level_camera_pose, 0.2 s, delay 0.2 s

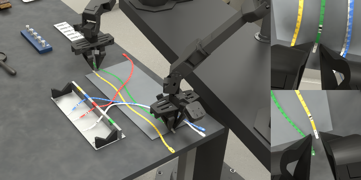R -140 825 1278, 0 100 1, -85 1 -53, 16. L 119 842 967, 0 100 0, 85 0 53, 15. Camera 859, 0 59 81, 100 -1 0
R465706570500600501415501447016 L530710492500600500585500553015

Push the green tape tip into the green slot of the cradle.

R465706569500600501415501447016 L530710492500600500585500553009
